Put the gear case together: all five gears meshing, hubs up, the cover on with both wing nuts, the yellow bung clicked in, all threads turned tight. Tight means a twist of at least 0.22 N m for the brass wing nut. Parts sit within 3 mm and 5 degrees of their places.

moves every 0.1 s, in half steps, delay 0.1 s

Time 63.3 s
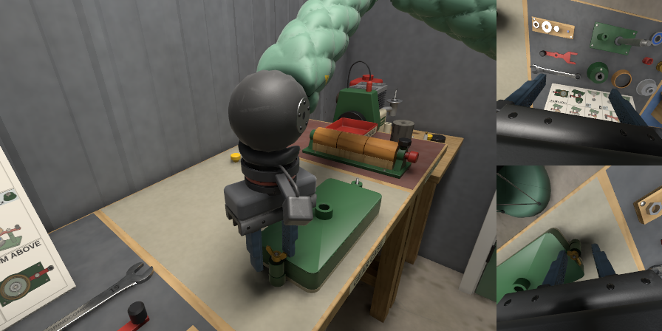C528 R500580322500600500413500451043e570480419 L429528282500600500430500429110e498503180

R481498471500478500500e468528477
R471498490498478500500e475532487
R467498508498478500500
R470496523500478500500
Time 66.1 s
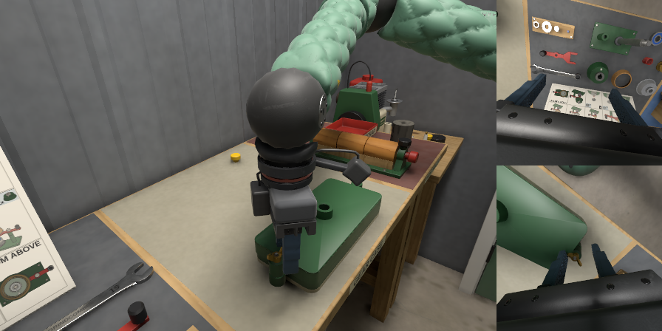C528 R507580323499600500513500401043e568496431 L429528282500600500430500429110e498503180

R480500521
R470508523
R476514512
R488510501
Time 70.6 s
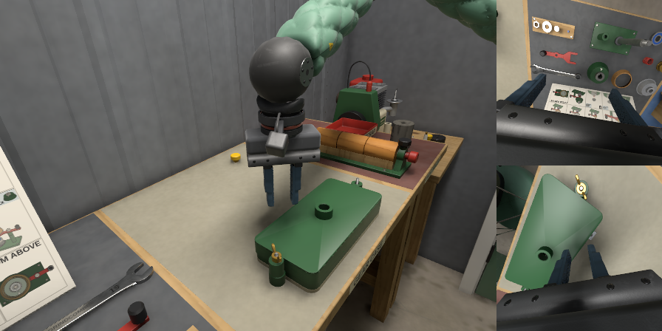C528 R507573352499600499401499489030e589474439 L429528282500600500430500429110e498503180

R525492611502462500500e556534573
R526492613500462500500e558540573
R525494611500462500500e559540569
R524492614500462500500e560540564
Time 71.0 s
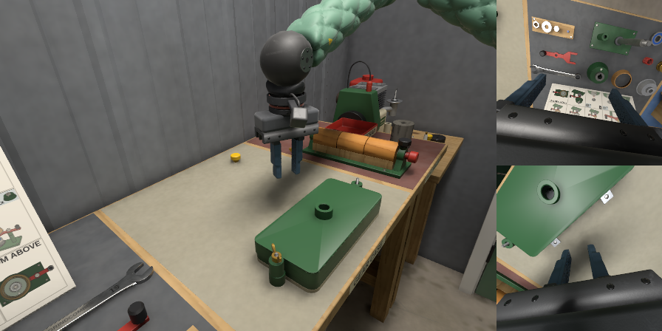C528 R511572375500600500407499462030e603480456 L429528282500600500430500429110e498504180

R525494609502462500500e556540557
R523492612502462500500e560540554
R523492612502462500500e559538550
R525494609500462500500e557538544
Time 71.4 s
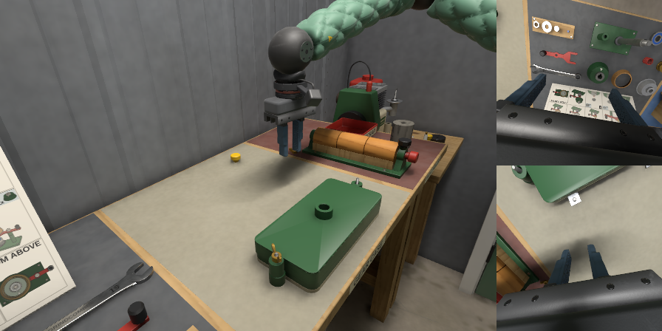C528 R516571400500600500422499438030e619488469 L429528282500600500430500429110e498504180

R525494611500462500500e556538540
R523492612502462500500e554538537
R523492608502462500500e550534532
R523494601500464500500e545532527
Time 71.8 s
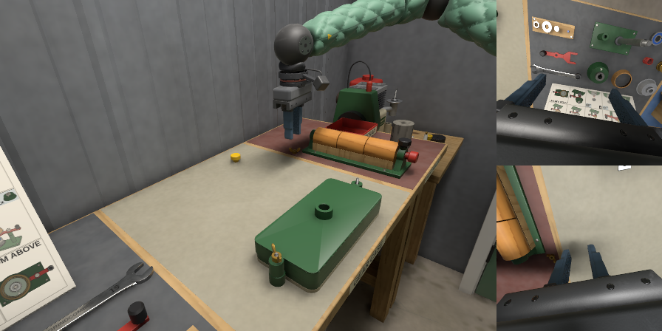C528 R521570423500600500442499419030e633495479 L429528282500600500430500429110e498504180

R520494588500470500500
R516496570502476500500
R511516547502478500500
R506536525500480500500
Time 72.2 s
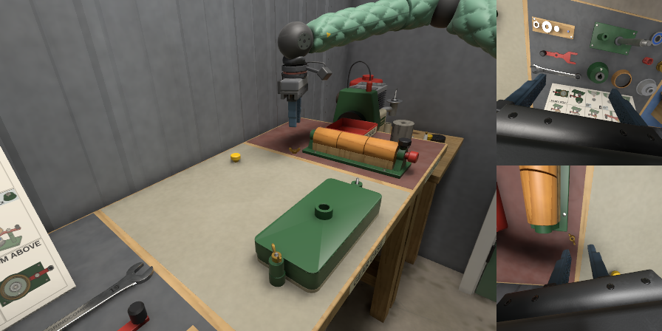C528 R524569442500600500462500408030e644500484 L429528282500600500430500429110e498504180

R505554511500480502500e490532509
R505560505500480502500e485534507
R504548501500482500500e485528506
R502530500500488500500
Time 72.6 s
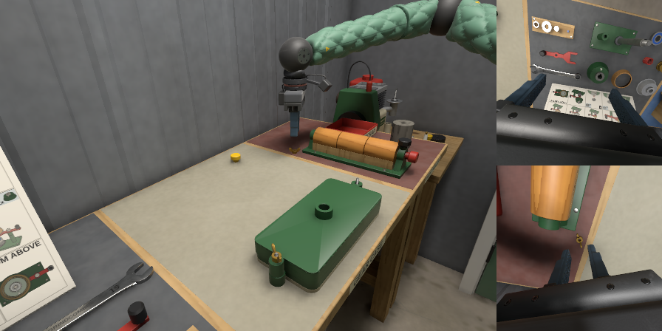C528 R525580446500600500476500403030e644507486 L429528282500600500430500429110e498504180

hold
R502502500
hold
hold
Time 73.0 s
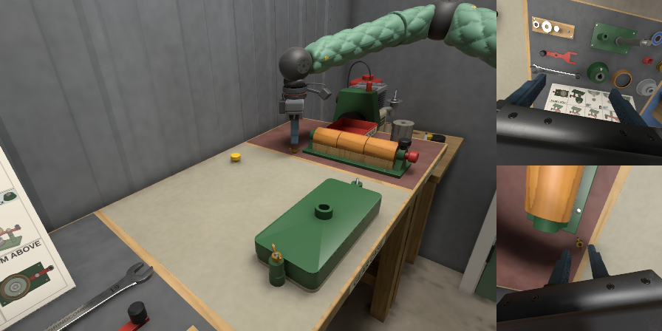C528 R525584446500600500482500402030e644509486 L429528282500600500430500429110e498504180

hold
R502506500500498500500
R502518498500496500500
R503532497500494500500
R504538499500494500500
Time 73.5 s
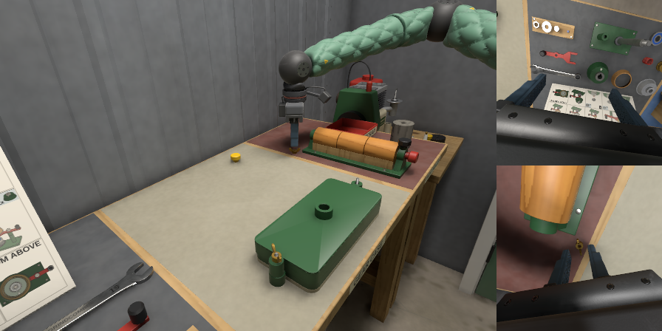C528 R525587446500600500484500401030e643510487 L429528282500600500430500429110e498504180

R502532502
R502520500
R502506500
hold
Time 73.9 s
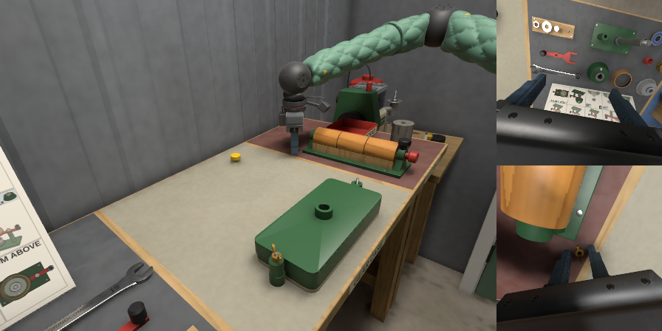C528 R525593446500600500486500401030e642514488 L429528282500600500430500429110e498504180

hold
R504498499500500502470
hold
R502498500500500500500
hold
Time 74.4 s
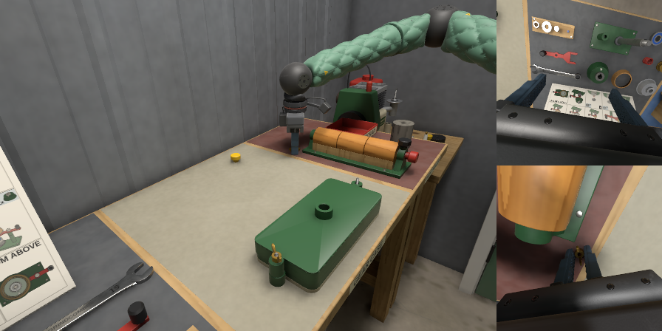C528 R525594446499600500486500401014e643514488 L429528282500600500430500429110e498504180

R502494500
R502484502
R504472499e495486495
R504446499500504500500e496476493
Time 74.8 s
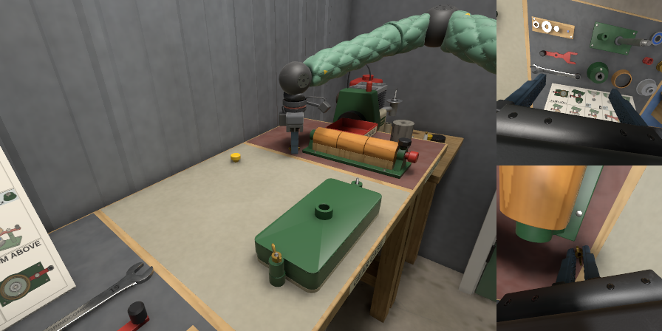C528 R525593446500600500486500401014e642513488 L429528282500600500430500429110e498504180

R505424495500506500500e498468490
R508414488500508500500e499464488
R509414477500510500500e497462486
R514432464500510500500
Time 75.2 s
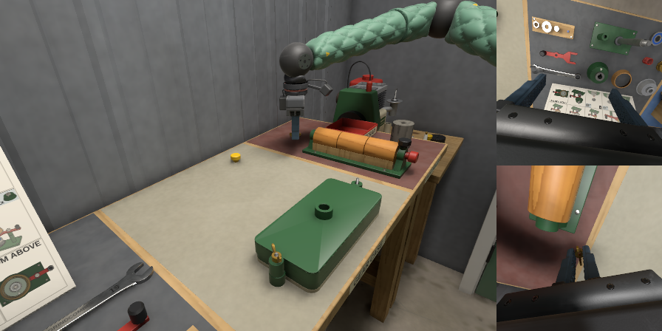C528 R525579445500600500482500402014e644506486 L429528282500600500430500429110e498504180

R518456453500510500500
R526480435500510500500
R531496419500512500500e483482489
R534506406500512500500e476482487
